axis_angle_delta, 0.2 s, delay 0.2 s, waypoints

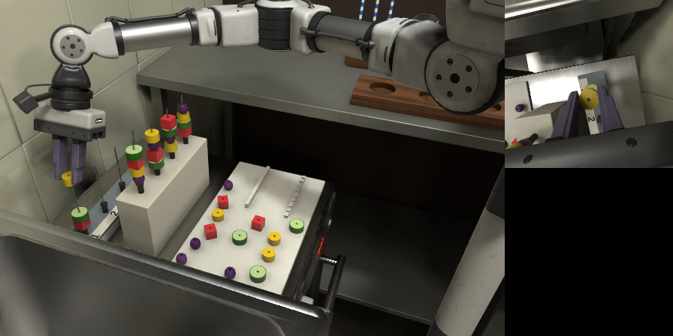R 728 392 180, -17 34 -93, 89 46 0, 23. Base. Camera 54 607 664, 57 -57 -59, -70 -71 1

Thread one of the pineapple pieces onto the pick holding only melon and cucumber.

position: -0.1 0.1 -3.1; gripper: 2.1
base: 0.0 0.0 0.0
